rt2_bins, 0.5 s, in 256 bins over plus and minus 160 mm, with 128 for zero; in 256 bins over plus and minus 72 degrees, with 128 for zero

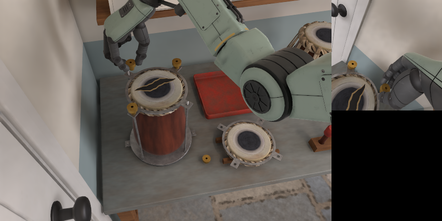R 553 449 329, 0 0 -100, -33 94 0, 18, tips 19 36 148, 31 72 150, 8 74 149, -13 51 67. Base. Camera 32 329 795, 61 4 -79, 2 -100 -3

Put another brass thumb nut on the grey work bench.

0 80 91 128 128 128 103 250 128 130 126 127 126 127 128 126 127 128 128 128 128 128 128
